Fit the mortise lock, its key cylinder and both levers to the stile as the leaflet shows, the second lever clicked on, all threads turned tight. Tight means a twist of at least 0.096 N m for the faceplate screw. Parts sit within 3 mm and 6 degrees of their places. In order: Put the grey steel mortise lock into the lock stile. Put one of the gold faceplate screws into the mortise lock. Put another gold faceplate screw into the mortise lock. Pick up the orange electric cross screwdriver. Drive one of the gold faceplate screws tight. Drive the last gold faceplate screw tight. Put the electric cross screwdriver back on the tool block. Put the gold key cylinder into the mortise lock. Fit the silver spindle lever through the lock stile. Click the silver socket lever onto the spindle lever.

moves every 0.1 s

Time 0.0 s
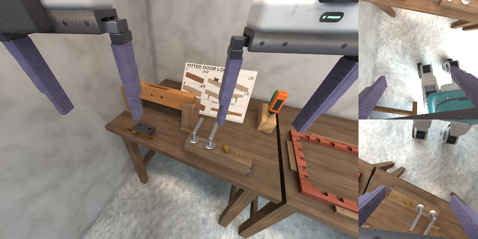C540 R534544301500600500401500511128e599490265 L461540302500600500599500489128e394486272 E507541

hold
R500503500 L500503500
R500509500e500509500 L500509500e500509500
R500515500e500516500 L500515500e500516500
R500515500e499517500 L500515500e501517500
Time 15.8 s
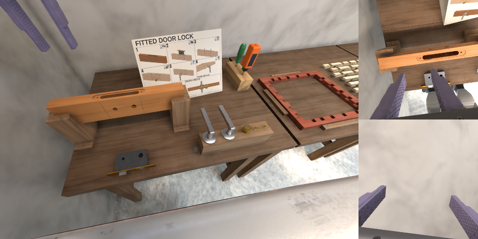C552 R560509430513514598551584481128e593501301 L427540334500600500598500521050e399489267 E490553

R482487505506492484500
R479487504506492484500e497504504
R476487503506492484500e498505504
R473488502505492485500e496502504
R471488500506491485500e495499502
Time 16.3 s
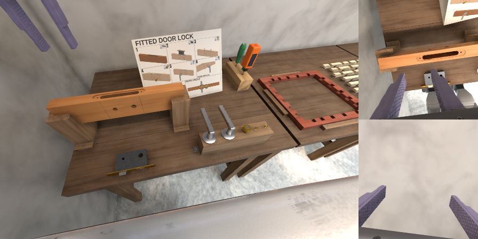C552 R546502432499500600577564501128e590502303 L427540334500600500598500521050e399489267 E490553

R469489498506490485500
R467490496506490485500
R464490494506490485500
R463491492507490485500
R463491490507489486500
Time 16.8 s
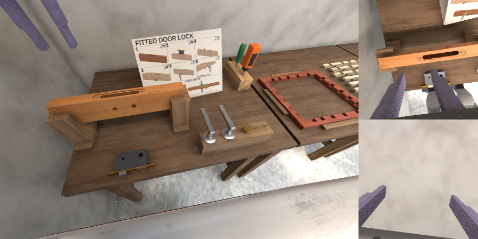C552 R528496429479491597590538523128e588501304 L427539334500600499598500521050e399488267 E490553

R461493487506489486500
R460493485506488487500
R460493483507488487500
R463494481507488487500
R466496480506489488500
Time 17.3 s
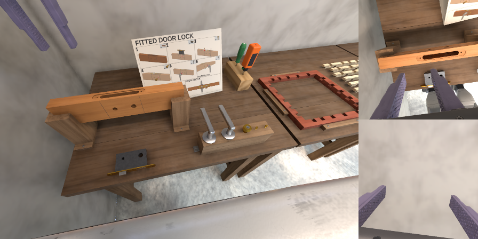C552 R508493421458488590589513544128e587500304 L427539334500600499598500521050e399488267 E490553

R479497487504493493500
R493499496501497497500
R500501500
hold
R500500500
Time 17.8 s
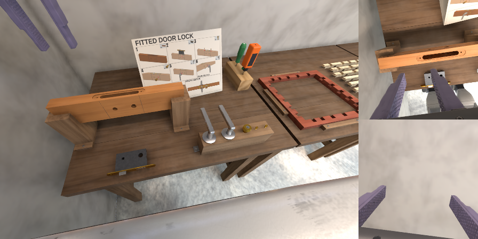C552 R503492417451488587587505550128e587500303 L427539334500600499598500522050e399488267 E490553

Re496492498
Re493486495
R500499500e491484494
Re490484494
Re489483493
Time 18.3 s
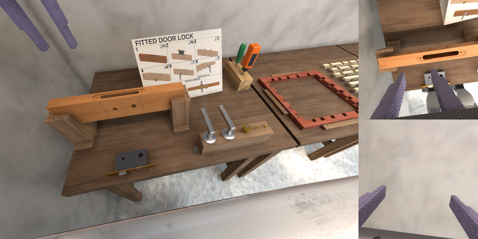C552 R503493418451488586587505550128e583494301 L427539334500600499598500522050e399489267 E490553

Re488484493
Re487484493
R492499493502497497500e492489494
R478499483504492492500e501497497
R471500476506489488500
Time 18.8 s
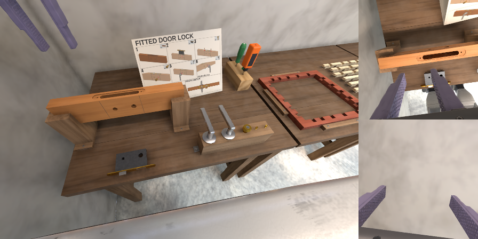C552 R499492414446489583584499555128e579488298 L427540334500600499598500522050e399489267 E490553

R471501474506488486500
R474503473506488486500
R477504472507488487500
R480507472506488487500
R483509472506488486500
